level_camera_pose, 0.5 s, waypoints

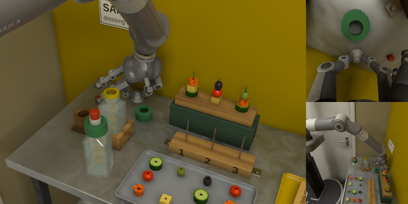R -36 608 890, -13 94 32, -98 -6 -21, 19, tips 0 -23 175, 30 123 158, 0 19 177, -30 121 160. Base. Camera 1500, 1 59 81, 100 -2 0
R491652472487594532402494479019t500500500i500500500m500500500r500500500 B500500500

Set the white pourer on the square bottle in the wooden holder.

R491650472487594532402494479003t500516494i500485511m500476490r500485510
